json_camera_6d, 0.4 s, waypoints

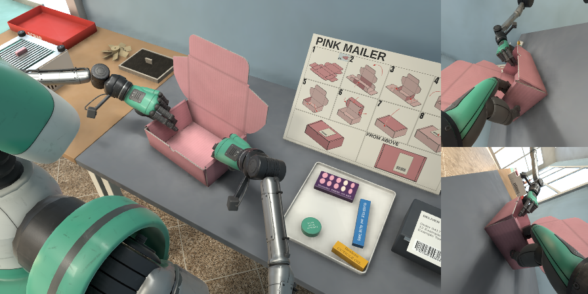R 25 39 996, 11 20 97, -81 -55 20, 4, tips 14 47 123, 23 67 124, 7 66 124, -10 44 56, -22 42 51. L -164 -71 1109, 52 47 71, -73 -19 66, 28, tips 15 -40 122, 23 -93 127, 7 -73 125, -10 -41 60, -21 -41 55. Base. Camera 783, -5 -69 -72
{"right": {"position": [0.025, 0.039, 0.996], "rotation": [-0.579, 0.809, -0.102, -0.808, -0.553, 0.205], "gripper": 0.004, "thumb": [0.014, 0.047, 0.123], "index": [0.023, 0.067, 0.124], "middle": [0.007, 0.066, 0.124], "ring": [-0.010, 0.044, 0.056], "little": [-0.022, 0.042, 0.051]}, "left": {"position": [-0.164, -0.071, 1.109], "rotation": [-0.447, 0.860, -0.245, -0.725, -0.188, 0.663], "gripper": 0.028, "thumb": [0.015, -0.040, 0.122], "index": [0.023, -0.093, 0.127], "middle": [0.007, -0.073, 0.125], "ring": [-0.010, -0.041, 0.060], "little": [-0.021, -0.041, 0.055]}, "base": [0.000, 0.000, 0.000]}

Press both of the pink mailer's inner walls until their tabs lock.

{"right": {"position": [0.024, 0.042, 1.000], "rotation": [-0.660, 0.748, -0.070, -0.751, -0.661, 0.017], "gripper": 0.000, "thumb": [0.017, 0.070, 0.111], "index": [0.023, 0.059, 0.122], "middle": [0.006, 0.054, 0.118], "ring": [-0.010, 0.043, 0.056], "little": [-0.022, 0.042, 0.051]}, "left": {"position": [-0.165, -0.072, 1.110], "rotation": [-0.383, 0.873, -0.301, -0.653, -0.025, 0.757], "gripper": 0.009, "thumb": [0.017, -0.049, 0.118], "index": [0.023, -0.091, 0.128], "middle": [0.005, -0.062, 0.121], "ring": [-0.010, -0.042, 0.059], "little": [-0.021, -0.041, 0.054]}, "base": [0.000, 0.000, 0.000]}
